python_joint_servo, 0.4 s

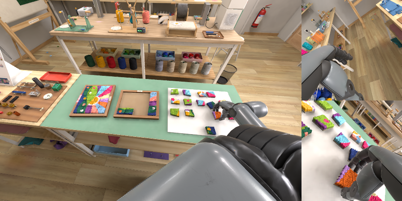R joints -51 29 34 119 47 -48 3, 229 -602 29, 0 0 -100, 89 -45 0, 47, tips 17 14 123, 26 79 124, 6 77 125, -13 40 66. L joints -13 107 14 123 68 -89 102, 483 477 309, 0 1 -100, -39 -92 0, 96, tips 17 13 122, 29 -106 123, 6 -107 125, -18 -107 121. Torso joints 682. Base. Head -31 50. Camera 116 -40 632, 54 -33 -77, -52 -85 0
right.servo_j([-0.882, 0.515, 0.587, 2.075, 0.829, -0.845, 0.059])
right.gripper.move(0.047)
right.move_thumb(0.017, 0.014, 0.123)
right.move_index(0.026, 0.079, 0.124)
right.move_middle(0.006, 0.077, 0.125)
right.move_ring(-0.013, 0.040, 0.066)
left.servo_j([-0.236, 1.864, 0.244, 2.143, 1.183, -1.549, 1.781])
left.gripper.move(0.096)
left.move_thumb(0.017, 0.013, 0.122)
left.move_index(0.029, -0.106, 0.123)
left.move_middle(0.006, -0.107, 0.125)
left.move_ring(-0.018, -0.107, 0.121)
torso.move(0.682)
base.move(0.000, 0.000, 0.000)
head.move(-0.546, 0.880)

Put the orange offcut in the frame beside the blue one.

right.servo_j([-0.894, 0.521, 0.605, 2.098, 0.839, -0.862, 0.070])
right.gripper.move(0.031)
right.move_thumb(0.017, 0.026, 0.122)
right.move_index(0.025, 0.072, 0.124)
right.move_middle(0.006, 0.070, 0.123)
right.move_ring(-0.013, 0.040, 0.061)
left.servo_j([-0.236, 1.862, 0.245, 2.143, 1.181, -1.550, 1.781])
